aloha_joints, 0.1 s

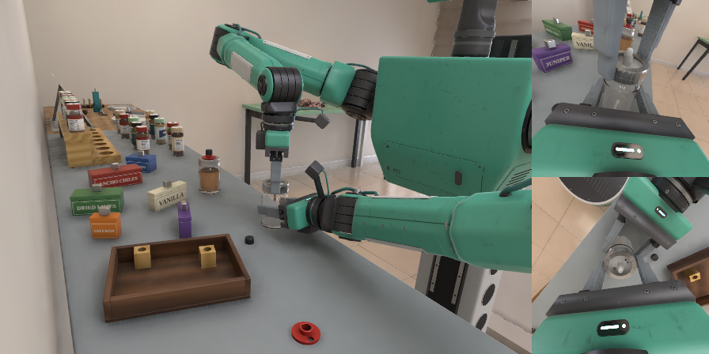R joints 116 47 -112 132 -79 77 -62, 416 -178 100, 0 0 -100, 61 80 0, 57. L joints 84 19 -115 119 -35 -23 -67, 416 -180 46, 14 -97 -22, -99 -15 1, 58. Torso joints 594. Base. Camera 857 414 355, -55 -78 -31, -82 56 3
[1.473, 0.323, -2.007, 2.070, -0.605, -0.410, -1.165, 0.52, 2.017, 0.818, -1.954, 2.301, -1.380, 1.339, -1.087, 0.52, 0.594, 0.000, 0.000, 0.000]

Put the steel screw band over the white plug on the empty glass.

[1.473, 0.321, -2.011, 2.069, -0.608, -0.412, -1.170, 0.47, 2.036, 0.810, -1.986, 2.304, -1.387, 1.314, -0.588, 0.46, 0.595, 0.000, 0.000, 0.000]
